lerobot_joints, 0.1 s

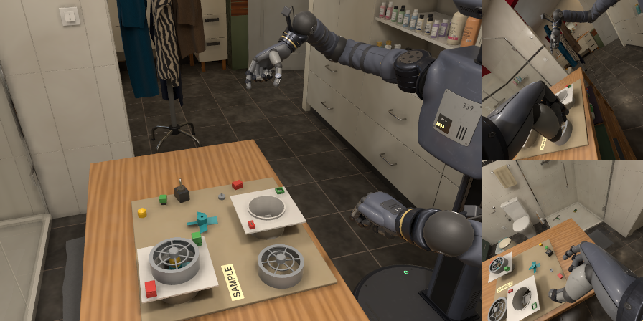R joints 64 81 -36 119 78 -74 102, 520 -338 318, 41 63 -66, 69 -68 -22, 48, tips 15 4 124, 15 90 125, 6 44 74, -10 40 66, -21 39 60. L joints 49 51 -34 96 118 -73 -55, 509 172 178, 4 -45 -89, -7 89 -45, 0, tips 21 -44 80, 18 -46 124, 6 -44 74, -10 -40 66, -22 -39 60. Torso joints 646. Base. Camera 998 703 757, -31 -79 -52, -93 37 -2
{"right_j1.pos": 64.5, "right_j2.pos": 81.3, "right_j3.pos": -35.6, "right_j4.pos": 118.7, "right_j5.pos": 77.5, "right_j6.pos": -74.5, "right_j7.pos": 101.7, "right_grip.pos": 50, "right_thumb_x.pos": 15.3, "right_thumb_y.pos": 4.0, "right_thumb_z.pos": 124.1, "right_index_x.pos": 15.1, "right_index_y.pos": 89.6, "right_index_z.pos": 125.2, "right_middle_x.pos": 6.3, "right_middle_y.pos": 43.5, "right_middle_z.pos": 74.3, "right_ring_x.pos": -9.8, "right_ring_y.pos": 40.2, "right_ring_z.pos": 66.2, "right_little_x.pos": -21.4, "right_little_y.pos": 38.9, "right_little_z.pos": 59.7, "left_j1.pos": 48.7, "left_j2.pos": 51.1, "left_j3.pos": -34.3, "left_j4.pos": 96.3, "left_j5.pos": 118.2, "left_j6.pos": -73.2, "left_j7.pos": -54.8, "left_grip.pos": 0, "left_thumb_x.pos": 21.0, "left_thumb_y.pos": -44.1, "left_thumb_z.pos": 80.2, "left_index_x.pos": 17.6, "left_index_y.pos": -45.6, "left_index_z.pos": 123.7, "left_middle_x.pos": 6.0, "left_middle_y.pos": -43.8, "left_middle_z.pos": 74.3, "left_ring_x.pos": -9.9, "left_ring_y.pos": -40.1, "left_ring_z.pos": 66.3, "left_little_x.pos": -22.3, "left_little_y.pos": -38.5, "left_little_z.pos": 59.6, "t1.pos": 645.7, "forward.pos": 0.0, "left.pos": 0.0, "turn_left.pos": 0.0}

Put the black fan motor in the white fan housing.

{"right_j1.pos": 64.4, "right_j2.pos": 76.9, "right_j3.pos": -37.3, "right_j4.pos": 114.4, "right_j5.pos": 77.2, "right_j6.pos": -76.2, "right_j7.pos": 90.9, "right_grip.pos": 49, "right_thumb_x.pos": 15.3, "right_thumb_y.pos": 4.1, "right_thumb_z.pos": 124.1, "right_index_x.pos": 15.2, "right_index_y.pos": 89.5, "right_index_z.pos": 125.0, "right_middle_x.pos": 6.5, "right_middle_y.pos": 43.6, "right_middle_z.pos": 74.6, "right_ring_x.pos": -9.9, "right_ring_y.pos": 40.3, "right_ring_z.pos": 66.4, "right_little_x.pos": -21.2, "right_little_y.pos": 38.9, "right_little_z.pos": 59.8, "left_j1.pos": 48.8, "left_j2.pos": 51.1, "left_j3.pos": -34.3, "left_j4.pos": 96.3, "left_j5.pos": 118.2, "left_j6.pos": -73.2, "left_j7.pos": -54.8, "left_grip.pos": 0, "left_thumb_x.pos": 21.0, "left_thumb_y.pos": -44.6, "left_thumb_z.pos": 80.2, "left_index_x.pos": 17.0, "left_index_y.pos": -46.9, "left_index_z.pos": 124.3, "left_middle_x.pos": 5.9, "left_middle_y.pos": -43.4, "left_middle_z.pos": 74.8, "left_ring_x.pos": -10.2, "left_ring_y.pos": -40.4, "left_ring_z.pos": 65.7, "left_little_x.pos": -22.3, "left_little_y.pos": -38.5, "left_little_z.pos": 59.5, "t1.pos": 645.7, "forward.pos": 0.0, "left.pos": 0.0, "turn_left.pos": 0.0}
